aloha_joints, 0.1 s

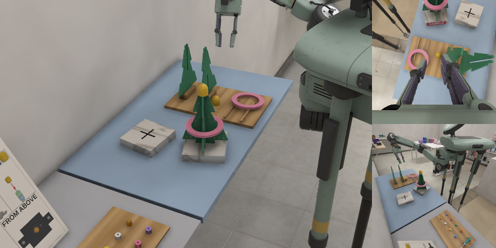R joints 61 109 -71 78 -43 114 -88, 672 -85 227, -27 41 -87, 84 54 0, 34. Torso joints 607. Base. Camera -349 993 911, 63 -54 -57, -68 -73 -6
[1.071, 1.896, -1.246, 1.355, -0.747, 1.983, -1.532, 0.28, 0.607, 0.000, 0.000, 0.000]

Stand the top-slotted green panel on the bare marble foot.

[0.959, 1.891, -1.327, 1.150, -0.781, 1.975, -1.572, 0.28, 0.608, 0.000, 0.000, 0.000]
